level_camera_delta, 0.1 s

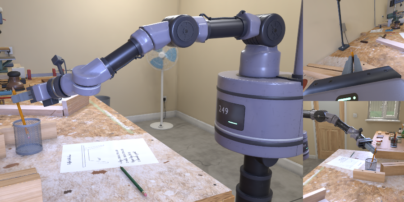R -417 197 900, -90 27 33, 34 0 94, 7. Camera 368, 0 22 98, 100 0 0

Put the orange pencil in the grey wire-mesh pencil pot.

R506523498500500500493
